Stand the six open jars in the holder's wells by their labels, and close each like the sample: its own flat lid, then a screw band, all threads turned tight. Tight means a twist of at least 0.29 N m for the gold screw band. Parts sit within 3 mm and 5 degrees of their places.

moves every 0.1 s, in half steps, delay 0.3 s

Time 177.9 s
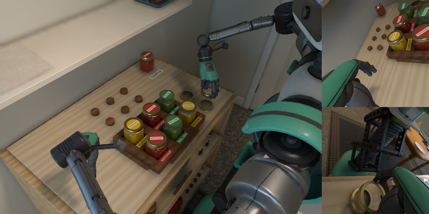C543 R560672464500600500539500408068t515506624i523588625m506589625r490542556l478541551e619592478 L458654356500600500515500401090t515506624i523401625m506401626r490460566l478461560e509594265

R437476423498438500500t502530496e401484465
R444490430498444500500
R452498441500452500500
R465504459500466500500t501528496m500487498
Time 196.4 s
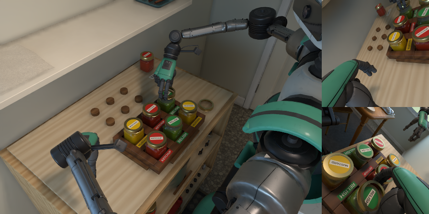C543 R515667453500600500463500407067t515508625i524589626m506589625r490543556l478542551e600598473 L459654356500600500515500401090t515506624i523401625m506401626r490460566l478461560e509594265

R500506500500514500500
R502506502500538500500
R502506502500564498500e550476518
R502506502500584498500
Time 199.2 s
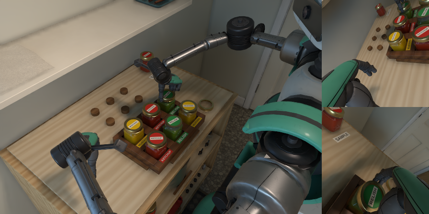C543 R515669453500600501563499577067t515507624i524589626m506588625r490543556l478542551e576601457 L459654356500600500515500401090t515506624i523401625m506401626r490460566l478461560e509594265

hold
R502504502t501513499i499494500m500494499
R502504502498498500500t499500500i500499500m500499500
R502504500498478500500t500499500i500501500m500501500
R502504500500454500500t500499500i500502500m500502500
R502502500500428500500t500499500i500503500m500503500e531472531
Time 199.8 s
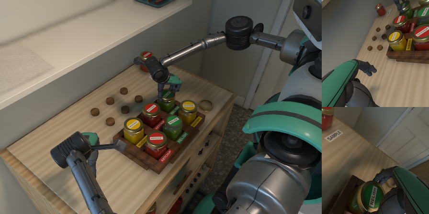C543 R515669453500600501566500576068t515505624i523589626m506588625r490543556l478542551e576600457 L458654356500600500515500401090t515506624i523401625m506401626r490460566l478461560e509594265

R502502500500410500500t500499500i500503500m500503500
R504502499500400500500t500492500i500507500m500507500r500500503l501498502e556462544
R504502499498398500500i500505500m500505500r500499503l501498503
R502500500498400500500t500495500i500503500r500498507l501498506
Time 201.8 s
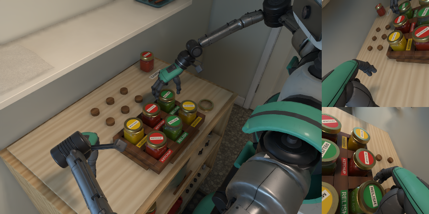C543 R515669453500600499406500466085t515497624i524596626m507596625r490540566l479539560e612587477 L459654356499600500515500401090t515506624i523401625m506401626r490460566l478461560e509594265

R500506502t500510500i500492500m500491500
R500504502502504500500t500512500i500489500m500489500
R500500500500510500500t500505500i500499500m500498500
R502500498500524500500t500512501i500496501m499495500r500500498l500500498e506494501
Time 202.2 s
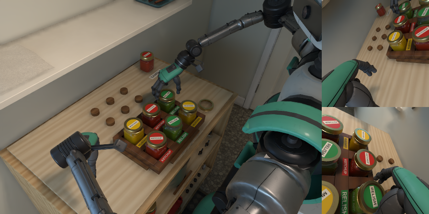C543 R515670453500600499406500465078t516501624i524594626m507593625r490540566l479539560e612588477 L459654356500600500515500401090t515506624i523401625m506401626r490460566l478461560e509594265

R502502500500540500500t502526498i499490500m499489498r500500497l501500497e506496501
R502504498500552500500t503534495i499482500m499482497e511510502
R502504498500560498500r500500497l501501497e509528503
R500502500500568500500t503535494i498480499m500479497r500500497
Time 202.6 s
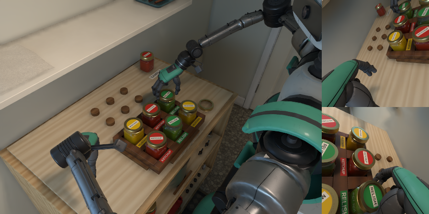C543 R515670453500600500402500482068t515508625i524590626m506590625r490540564l479539558e613586477 L459654356500600500515500401090t515506624i523401625m506401626r490460566l478461560e509594265

R500504500500580500500l500500498
R498504498502594500500t502533494m500480497r500500497l500500498e460516492
R498504498502600498500t502533494i498482499m500482497l500500498
R498504500500602500500t502532494r500501497l500501498
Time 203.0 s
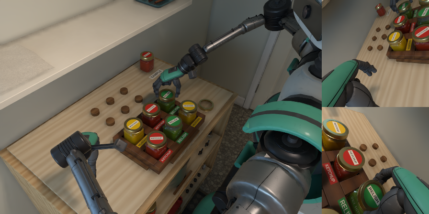C543 R515670453500600499405500530066t515508625i524590626m506589625r490540561l479540555e613592477 L459654356500600500515500401090t515506624i523401625m506401626r490460566l478461560e509594265

R498504500500602500500t502531495i498484499m500484498l500501498e424516472
R498504500500604498500t502530495i498485499m500485498l500501498
R498504500502604498500t502529496i498487499m500486498r500501499e418520457
R498504500502602498500t502527497i499488500m501488499l500501499
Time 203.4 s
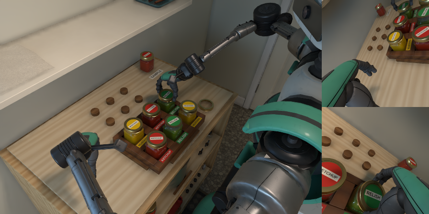C543 R515670453499600500442500581067t515507625i524589626m506588625r490540558l479540553e599596473 L459654356500600500515500401090t515506624i523401625m506401626r490460566l478461560e509594265

R498502500500602498500t502525497i499489500m501489499r499501499
R498504500498600498500t503524498i499490500m501490499r499501499e442524453
R498504500500588498500t503523498e449500458
R498504500500570498500r500501499e458480466
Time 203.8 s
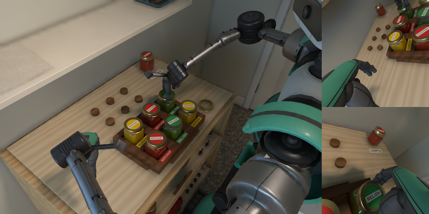C543 R515670453499600501521500598067t514506624i524588625m506588625r490542557l478541551e584602464 L459654356500600500515500401090t515506624i523401625m506401626r490460566l478461560e509594265

R498502500500542498500
hold
R500502500498502500500t504524498m500488499
hold
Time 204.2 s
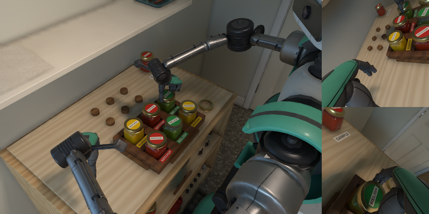C543 R515670453500600501564499577067t514507624i524588625m506588625r490542556l478542551e575602456 L459654356500600500515500401090t515506624i523401625m506401626r490460566l478461560e509594265

hold
Rt503520499i498491500m500491499
R498500500500498500500t501508500i499497500m500496500
R498500500500478500500t500499500i500501500m500501500
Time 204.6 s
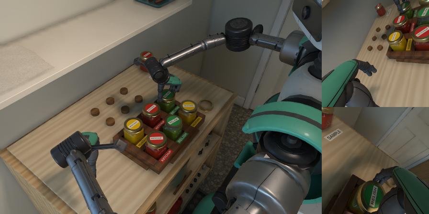C543 R515670453500600500566500575067t515507624i524589625m506588625r490543556l478542551e575602457 L459654356500600500515500401090t515506624i523401625m506401626r490460566l478461560e509594265

R500500500500454500500t500499500e517476519
R500502500500428500500t500498500i501501500m501502500
R502502500498410502500t500498500i500502500m501502500
R504502499498400500500t499494500i500505500m500505500r500500501l500500501e556464546
R502502500500398500500t500492500i500507500m500507500r500500503l501498503
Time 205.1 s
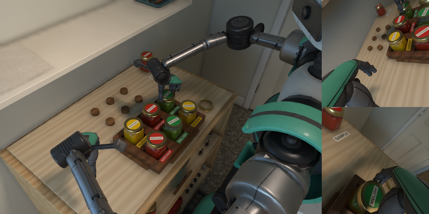C543 R514670453500600501547499588071t515505624i524591625m506590626r490543556l478542551e579598460 L458654356500600500515500401090t515506624i523401625m506401626r490460566l478461560e509594265

R502502500500400500500t500494500i500504500m500504500r500499504l501498505e572468543
R502502500498400502500i500501500r500498507l500499503
R502502500498400502500r500499504l500500502e576476534
R502504502498400502500r500501503l500500502
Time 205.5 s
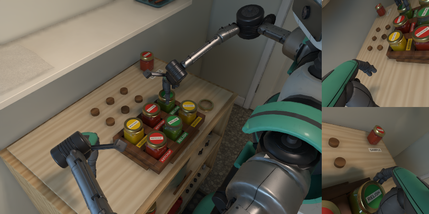C543 R514670453500600500477500597084t515498624i524597625m506596626r490542558l478541553e591592469 L459654356500600500515500401090t515506624i523401625m506401626r490460566l478461560e509594265

R500502502498400500500t500501500r500500502e571480523
R500500502498402502500r500499503
R500500502498416502500l500500502e535472506
R501502504498432502500e510464498
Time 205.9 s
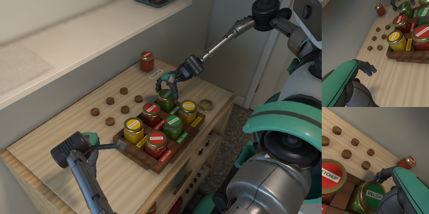C543 R515670453500600500418500557085t515497624i524596625m506597626r490542563l478540556e607588475 L459654356500600500515500401090t515506624i523401625m506401626r490460566l478461560e509594265

R499502504500440502500
R499502504500444500500l501500501
R494498503500448502500e505518503
R496500503498456502500
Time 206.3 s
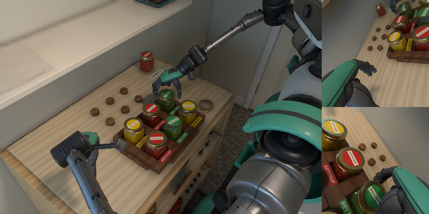C543 R515670453500600500400500501084t515498624i524596625m506597626r490540566l478540558e610582476 L459654356500600500515500401090t515506624i523401625m506401626r490460566l478461560e509594265

R502504502498474500500l500499501
hold
Re504506501
hold
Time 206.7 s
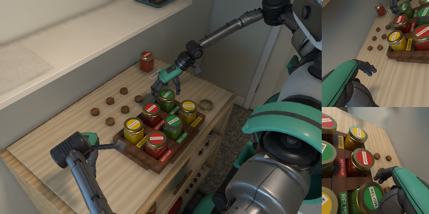C543 R515670453500600499406500467084t515498624i524596625m506597626r490540566l479539559e611587476 L459654356500600500515500401090t515506624i523401625m506401626r490460566l478461560e509594265

hold
R502502502t500504500i500496500m500497500
R505504503t500509500i500491500m500491500
R503504504500502500500t500511500i500489500m500489500
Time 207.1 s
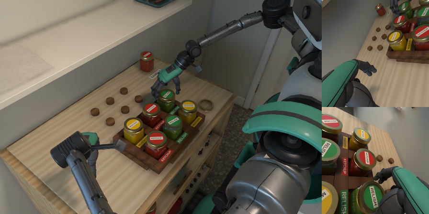C543 R515670453500600499406500466084t515498624i524596625m506597626r490540566l478539560e612588477 L458654356500600500515500401090t515506624i523401625m506401626r490460566l478461560e509594265

R502502500500510500500t500504500i500498500m500498499l500500499
R502502500500524500500t500513500i499495500m500496499r500500498l501501498e508488501
R502504500500538500500t502526498i499488500m500489498r500500497l501500497e506496501
R502504500502552498500t503534496i498482500m500484498l501501497e504506501
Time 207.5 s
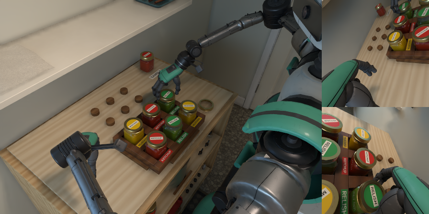C543 R515670454500600499405500467070t515505624i524590625m506589626r490540566l478539560e612587477 L458654356500600500515500401090t515506624i523401625m506401626r490460566l478461560e509594265

R502502498502562498500r500500497
R500504498500568500500t503534493i498478498m499480497r500500497l501500498
R500504498500580500500t503534493l500500498
R500504498500592500500t504535493r500500497l500500498e460518490
